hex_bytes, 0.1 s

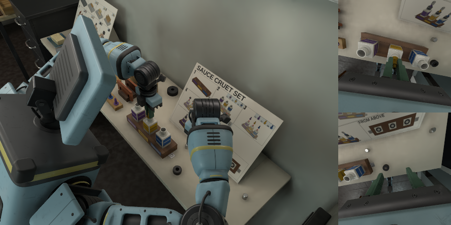R 109 724 488, -1 100 1, 64 1 -77, 62. L -70 760 696, 0 100 0, 63 0 -77, 11. Base. Camera 897, 1 73 68, 100 -1 0

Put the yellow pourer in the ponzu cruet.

800800800800800800705800800800800800800B9A800800800
